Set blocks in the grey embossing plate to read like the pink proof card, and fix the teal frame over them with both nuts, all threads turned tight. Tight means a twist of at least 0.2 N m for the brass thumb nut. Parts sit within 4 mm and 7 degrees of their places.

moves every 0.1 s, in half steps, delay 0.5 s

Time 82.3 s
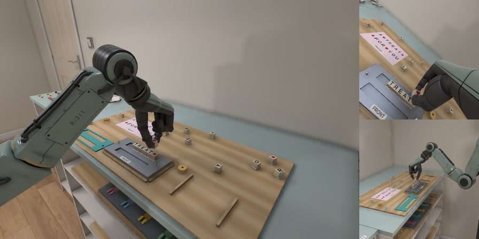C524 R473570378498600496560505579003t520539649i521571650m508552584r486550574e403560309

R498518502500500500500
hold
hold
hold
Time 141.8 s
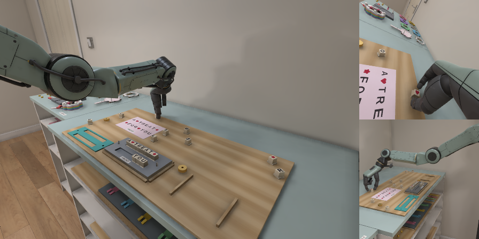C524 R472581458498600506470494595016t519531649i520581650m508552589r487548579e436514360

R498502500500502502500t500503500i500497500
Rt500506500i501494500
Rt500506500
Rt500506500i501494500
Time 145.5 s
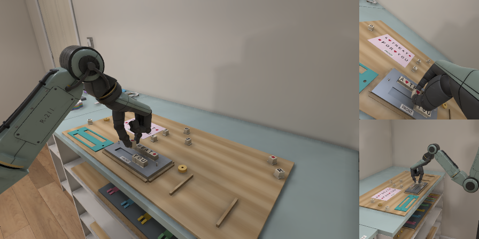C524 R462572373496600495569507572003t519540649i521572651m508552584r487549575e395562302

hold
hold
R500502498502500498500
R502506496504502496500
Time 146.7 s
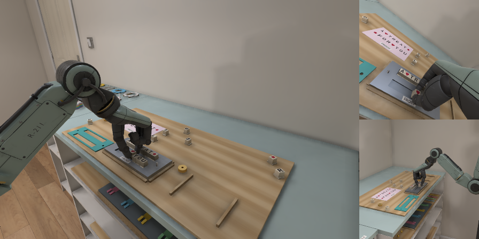C524 R463578371497600497572504570003t519540649i521571651m508552584r487549575e391563298

hold
R500500500
Rt500502500i500498499
Rt500501500i500499500
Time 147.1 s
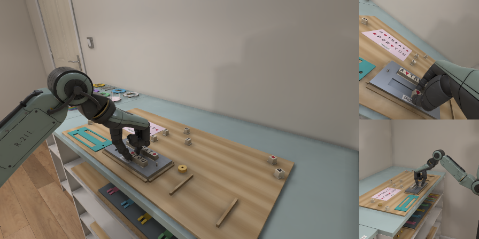C524 R463578370502600502572497570003t519540649i521571651m508552584r487549575e387564295

Rt500499500i500501500
hold
Rt500499500i500501500
Rt500499500i500501500
Rt500497500i499503500
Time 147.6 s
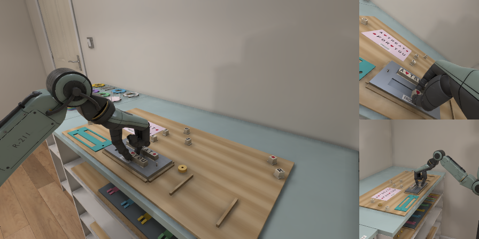C524 R463578370502600502572497570003t519539649i521572650m508552584r487549575e387564294

Rt500496500i499505500m500500502r500500502
Rm500500503r500499503
Rt500499500r500499504
Rm500500503
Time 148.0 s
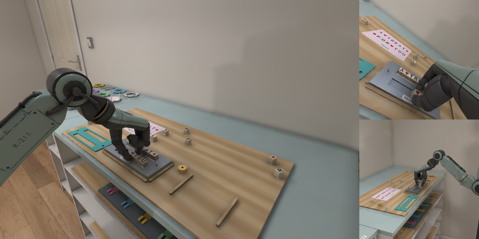C524 R463578370502600502572497570005t519538649i521573651m508552584r487549575e387564294

Rr500500502
R500498500m499500502
R500490500t500498500i500502500
R502480498
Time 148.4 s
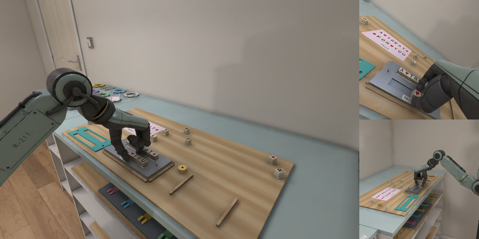C524 R463578370502600502572497570011t519535649i520577651m508552586r487549577e387564294

R516472497500496500500m500500501
R534472495498490498500
R562482488494482494500
R587494483492476490500
R603498480492472488500
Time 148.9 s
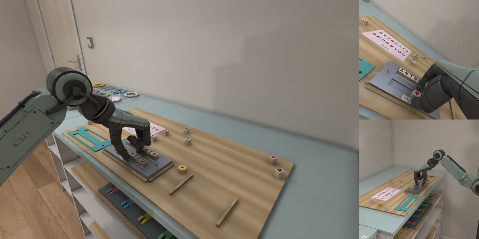C524 R463577370502600502572497570012t519534649i520578651m508552589r487549579e388564295

R611500478494468488500
R613500478495468486500
R615500478495470486500
R613500478497470486500
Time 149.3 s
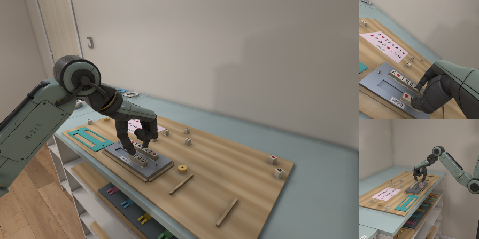C524 R473572368505600500564496577014t519533649i521579651m508552590r487549579e397562301

R611500476499468484500
R613500476499468484500
R611500476499470484500
R607500478499470484500
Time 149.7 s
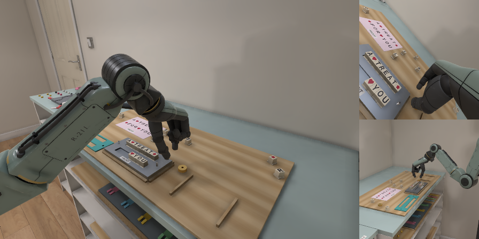C524 R498572363515599498543496590014t519533649i521579651m508552590r487549579e415557304

R601500478501472486500
R589500481501476486500
R577500483502478488500
R571500485502480490500
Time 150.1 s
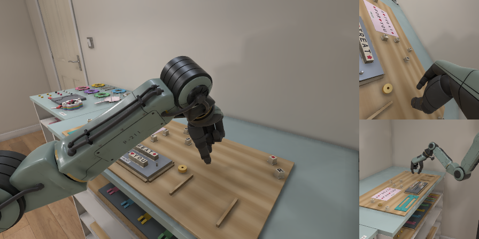C524 R524572358526597501519494598014t519533649i521579651m508552590r487549579e434548304

R565502486500482490500
R554508490500484492500
R546512490502486492500
R534512493502490494500
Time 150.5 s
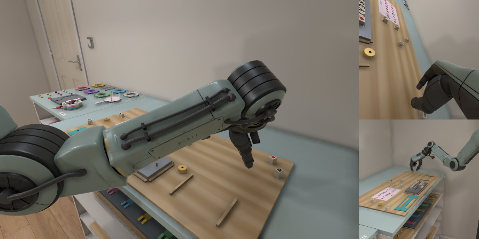C524 R546572354534594507498493600014t519533649i521579651m508552590r487549579e451536303

R520512495
R510508496500498498500
hold
hold
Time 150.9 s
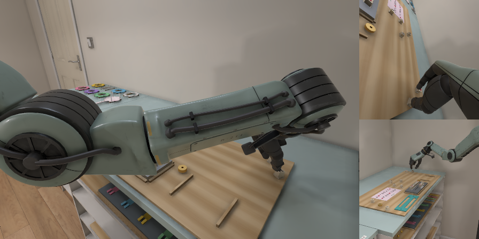C524 R560573351538591514484492598014t519533649i521579651m508552590r487549579e464522301

hold
R502512506498502500500
R504524510498504500500
R504524508
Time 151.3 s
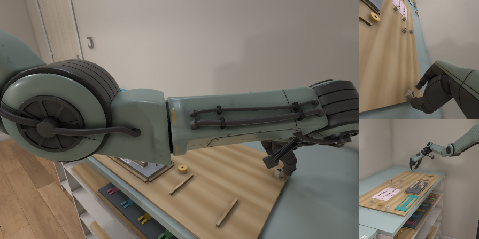C524 R564575350540590516480492598014t519533649i521579651m508552590r487549579e467517301

R502520504
R502514502
R500508500t500503500i500496500
R500502500t501507500i501493500
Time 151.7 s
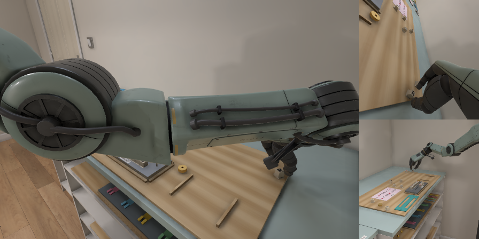C524 R564577351540590515481492598014t519533649i521579651m508552590r487549579e468517302

Ri501493500
Rt500506500i501492500
Rt500505500i501493500
Rt500502499i500497499
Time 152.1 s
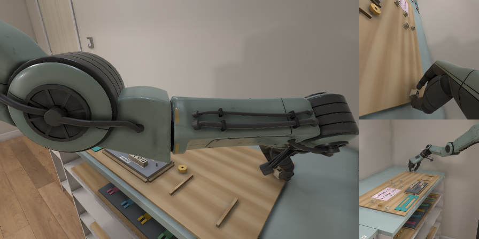C524 R565581351540590515481493598014t519533649i521579651m508552590r487549579e469515302

R500498500t500504498i500495498m500500498r500500499
R500490500i500496498m500500496r500500497
R498476500
R494462502500502500500m500500496r500500497
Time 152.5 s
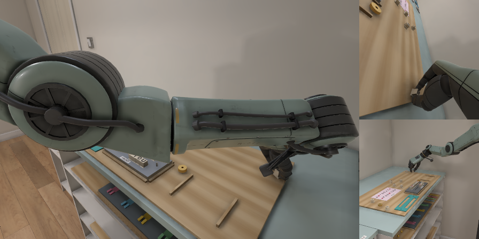C524 R565581352540590515481493598004t520539649i521572651m508552590r487549579e468515302

R486454503500504500500
R474464507500506500500
R462482511498510500500
R456492510498512500500
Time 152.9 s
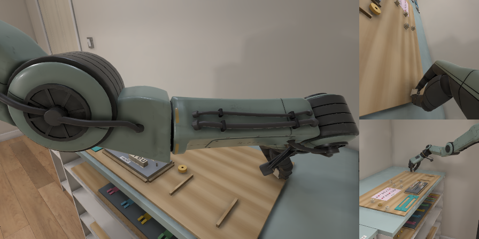C524 R565580352540590514481493598003t519539649i521571651m508553587r487549577e468517302

R452492510500512500500
R441496514498514500500m500500499r500501499
R431500517498516500500
R427500517498518500500
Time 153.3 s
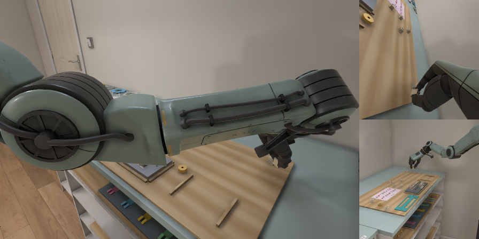C524 R561571352541590513485493599003t519539648i521571651m508553584r487549575e460527303

R419500519496520502500
R409502522496524502500
R399502524496526500500
R387500528496528500500
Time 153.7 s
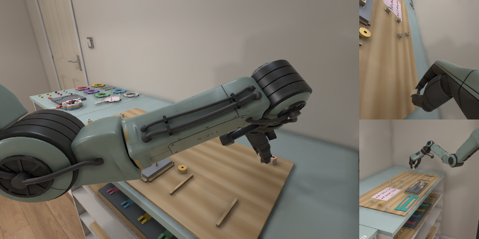C524 R549570355542590507496494600003t519539648i521571651m508553584r487549575e446540304

R381500529496530502500
R379500529496530502500
R381500527494530502500
R381502527494530504500
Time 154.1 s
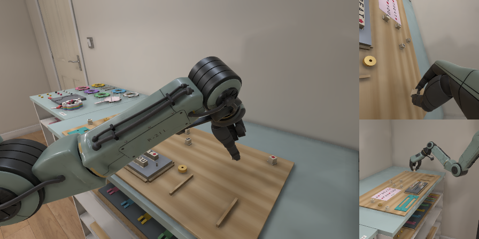C524 R529570359543590497513497599003t519539648i521571651m508553583r487550574e427552306

R385500530496530504500
R389500528496528504500
R391502528496528504500
R397504526496526504500
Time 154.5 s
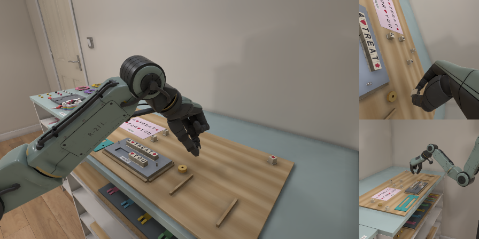C524 R503570365540590485536499593003t519539648i521571651m508553583r487550574e407560306

R407508522496524504500
R433518517496518504500
R459528512498510502500
R484528505
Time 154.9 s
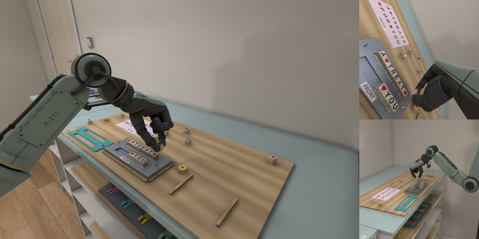C524 R477570370534590474556503583003t519539648i521571651m508553583r487550574e394562305

R496520502
R500510502500500502500
hold
Rt501503500
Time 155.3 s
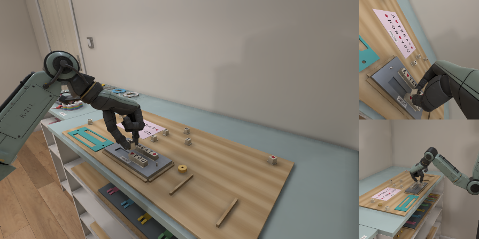C524 R459572374528590467569505573003t519539648i521571651m508553583r487550574e389563304

hold
R500502498
R500506496
R502510496
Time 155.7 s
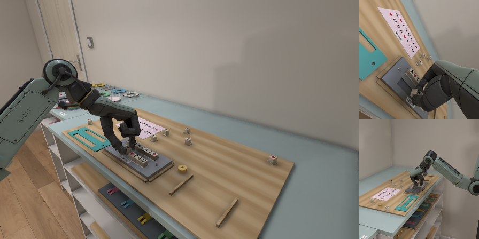C524 R458576374528590467569506572003t519539648i521571651m508553583r487550574e389563303

R504508498498498498500
R506504502500498498500
R504504500504500496500
R500504496508500492500
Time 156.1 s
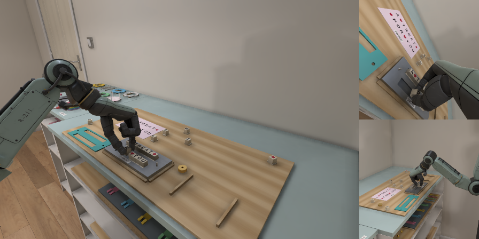C524 R458577374527590467569506572004t520539649i521570651m508553583r487550574e389563302

R498502494510500492500
R498504494508500494500
hold
R502504498500500498500
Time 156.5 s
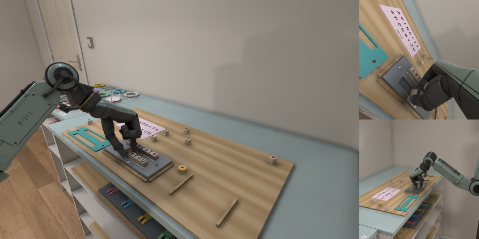C524 R459578374528590467569505573004t520539649i521570650m508553583r487550574e388563301

hold
hold
Rt501503499i500498499
Rt500501500i500499500
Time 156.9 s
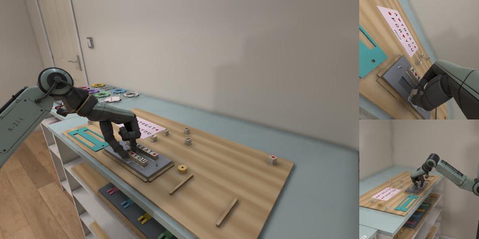C524 R458578373533590473569497573003t519539649i521570650m508553583r487550574e385564296

Rt500499500i500501500
R500502500
Rt500498500i500501500
hold
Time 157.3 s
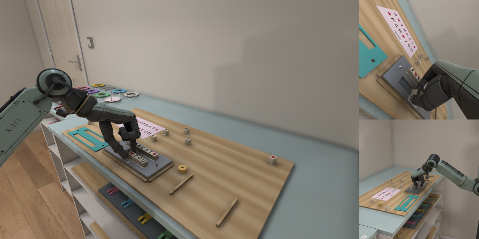C524 R459578373533590472569497572004t519539649i521571650m508553583r487550574e385564296

R500502498t500495500i499503500
Rt501493500i499507499m500500502r500500502
Ri499507499m500500503r500499503
Rt501495500i499504500m500499504r500499504
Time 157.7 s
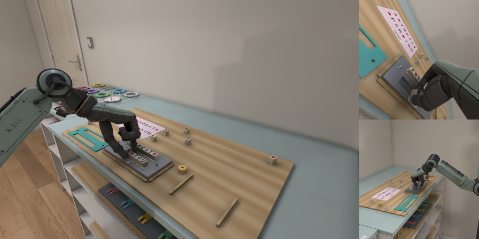C524 R459578373533590472569497572005t519538649i521572651m508553583r487550574e385564296

R500500500t501495500i499503500m500500503r500499503
R500492500m500500503
R500480502t501499500i500503500r500500501
R497470514502498502500t500503500
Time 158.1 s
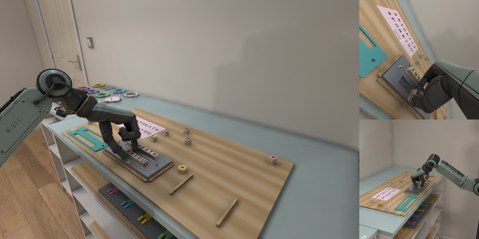C524 R459579373533590472569497572012t519534648i521577650m508553585r487549576e385564296

R491466532504496504500i500500501
R480476559506494506500i500499500
R471492585508490508500
R466500601510488512500
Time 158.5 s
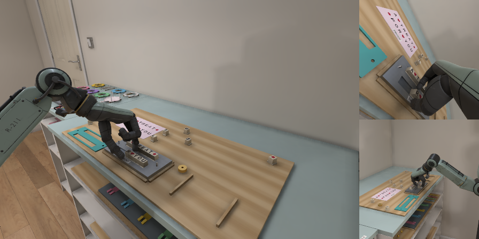C524 R458576373533590472569497573017t520530648i520579650m508552589r487548579e386564297

R464498609512488512500
R462498611514488513500
R462498613513486515500
R464498613513486515500
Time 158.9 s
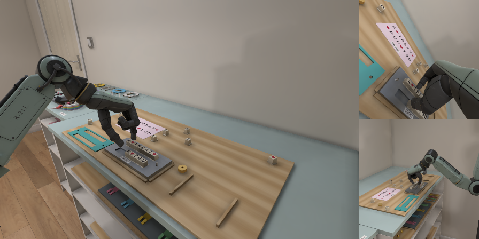C524 R454572386531593478565497576014t520533649i521579650m508553589r487548579e389562306

R464498615513486515500
R462500613513486515500
R462500613511486514500
R464500611511486516500
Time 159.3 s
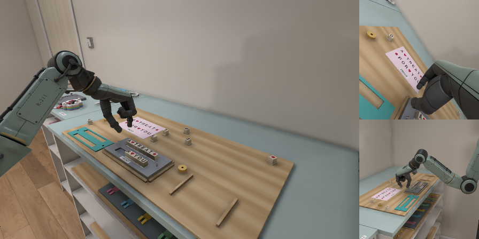C524 R446572411523597488558496581014t520533649i521579650m508553589r487548579e393559320

R466500607511488514500
R473508589510490512500
R479516565510492510500
R489518536
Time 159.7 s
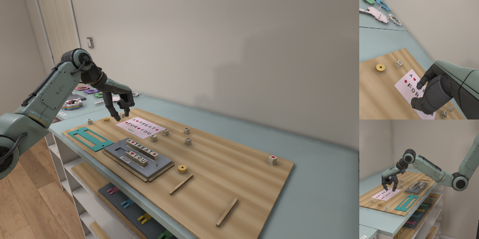C524 R437572437513599497550496587014t520533649i521579650m508553589r487548579e396552335

R495516514504498502500
hold
hold
hold
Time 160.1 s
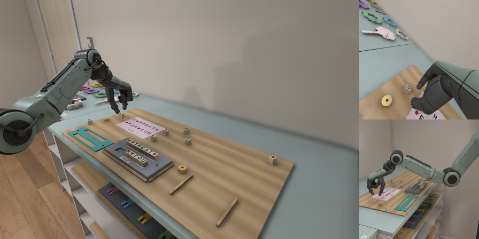C524 R430574457503600504543495590014t520533649i521579650m508553589r487548579e398545347

R498512502
R498522506
R498522506
R498516506
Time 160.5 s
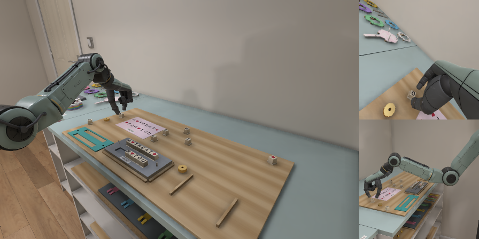C524 R429576459502600505542495590014t520533649i521579650m508553589r487548579e398545347

R498512502
R500508500t500501500i500499500
Rt500504500i500496500
hold
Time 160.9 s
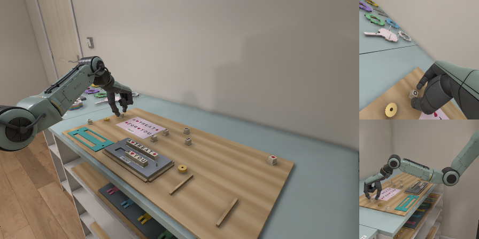C524 R429579460502600505542494590014t520533649i521579650m508553589r487548579e398545347

Rt500504500i500496500
Rt500504500i501496500
Rt500504500i501496500
Rt499504500i500496500
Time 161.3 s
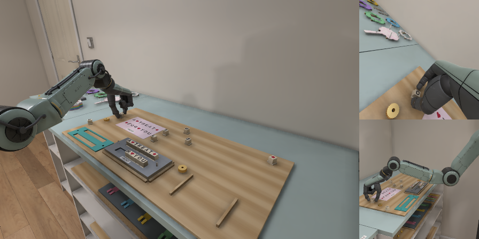C524 R429581460502600505542494590012t520534649i521578650m508553589r487548579e397546347

Rt500504500i500496500
Rt500502499i500498499
Ri500498499m500500497r500500498
R500498500m500500496r500500497
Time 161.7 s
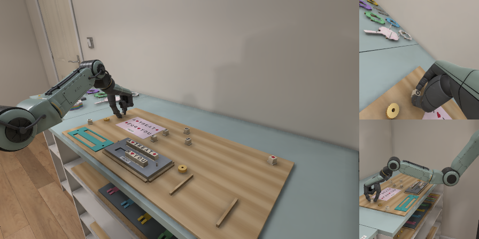C524 R429581460502600505543494590005t520539649i522573650m508553589r487548579e397546347

R500490500t500504499i500496499r500500497
R500478498m500500497r500501497
R500462494
R502454488500502500500
